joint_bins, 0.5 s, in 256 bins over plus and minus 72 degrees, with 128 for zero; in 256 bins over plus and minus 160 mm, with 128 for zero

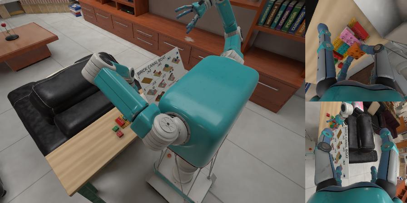R joints 37 80 24 118 -61 85 -89, 356 -307 504, 48 69 -54, 82 -58 -1, 126, tips 0 -73 123, 72 0 123, 0 72 123, -72 0 123. L joints 112 25 -120 91 -54 50 -29, 426 60 114, -10 0 -100, -7 -100 1, 25, tips 0 22 122, 81 0 120, 0 -17 122, -81 0 120. Torso joints 450. Base. Camera -119 489 858, 45 -50 -74, -76 -65 -2

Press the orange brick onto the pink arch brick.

128 128 128 128 128 128 128 255 128 128 128 128 128 128 128 128 128 128 128 128 125 126 127 127 126 125 129 21 128 128 128 128 128 128 128 128 128 128 128 128 128 128 128 128
